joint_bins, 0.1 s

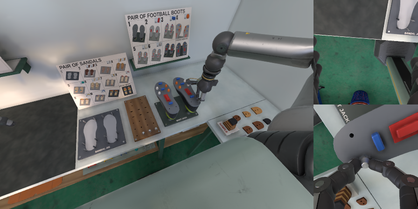R joints 115 72 -120 114 -81 4 152, 442 -409 148, 1 0 -100, 93 -37 1, 8, tips 0 -15 146, 23 104 128, 0 11 144, -23 104 128. L joints -15 133 16 109 -71 37 -142, 453 424 333, 0 0 -100, 0 -100 0, 126, tips 0 76 145, 23 -74 147, 0 -74 147, -23 -74 147. Torso joints 760. Base. Head -21 53. Camera 124 -27 660, 56 -22 -80, -36 -93 0

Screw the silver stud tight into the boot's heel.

128 127 128 128 128 128 129 0 128 128 128 128 128 128 128 128 128 128 128 128 128 128 128 128 128 128 128 255 128 128 128 128 128 128 128 128 128 128 128 128 128 128 128 128 128 128
